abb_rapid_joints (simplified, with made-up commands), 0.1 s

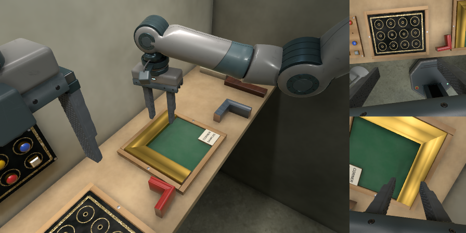R joints 38 2 -18 68 12 -103 96, 686 -150 68, 1 0 -100, 98 19 1, 53. L joints 80 46 -83 112 -96 93 -114, 563 231 300, 0 0 -100, 0 -100 0, 128. Torso joints 945. Base. Camera 342 271 553, 43 -61 -67, -84 -54 -5
T_ROB_R: MoveAbsJ [37.7,1.6,-18.4,68.1,12.3,-103.2,96.0], v10, fine, tool0;
T_ROB_R: g_MoveTo 53.2;
T_ROB_L: MoveAbsJ [80.1,45.5,-82.7,111.7,-96.4,92.7,-114.4], v10, fine, tool0;
T_ROB_L: g_MoveTo 128.0;
Set_torso [945.2];
Set_base [0.0,0.0,0.0];

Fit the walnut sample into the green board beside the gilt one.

T_ROB_R: MoveAbsJ [34.9,8.1,-19.0,74.2,17.6,-105.3,83.5], v300, fine, tool0;
T_ROB_L: MoveAbsJ [80.1,45.6,-82.7,111.7,-96.4,92.7,-114.5], v10, fine, tool0;
Set_base [0.0,0.1,0.0];
